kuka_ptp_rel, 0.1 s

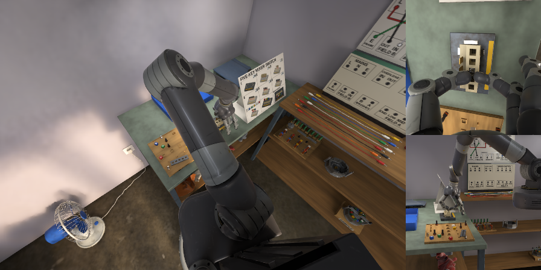R joints -25 51 -54 113 59 45 77, 596 -181 63, 20 -10 -98, -93 -35 -16, 4, tips 0 -16 158, 30 94 177, 0 11 160, -30 94 176. Torso joints 769. Camera 20 134 829, 54 -18 -82, -31 -95 0

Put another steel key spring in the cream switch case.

PTP_REL {A1 1.51, A2 0.91, A3 0.22, A4 -2.37, A5 -3.45, A6 3.95, A7 0.95}
GRIP(0.0)
